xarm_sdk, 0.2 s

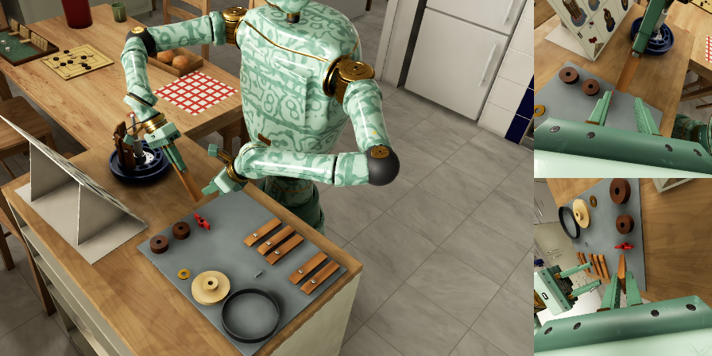R 477 -10 165, -8 61 -79, 6 -79 -61, 11. L 454 104 153, 17 -65 -74, -95 -30 4, 40. Base. Camera 1035 870 1033, -54 -52 -66, -71 70 4
right.set_servo_cartesian([477.4, -9.8, 165.2, -142.3, 1.6, 5.9])
right.set_gripper_position(83)
left.set_servo_cartesian([453.7, 104.4, 153.3, 177.3, -42.1, -70.9])
left.set_gripper_position(307)
base.move(0.0, 0.0, 0.0)

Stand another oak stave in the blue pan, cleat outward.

right.set_servo_cartesian([481.6, -45.7, 167.4, -150.0, 2.6, 0.6])
right.set_gripper_position(0)
left.set_servo_cartesian([445.9, 119.9, 141.3, 174.2, -37.4, -60.9])
base.move(0.0, -0.1, 0.0)
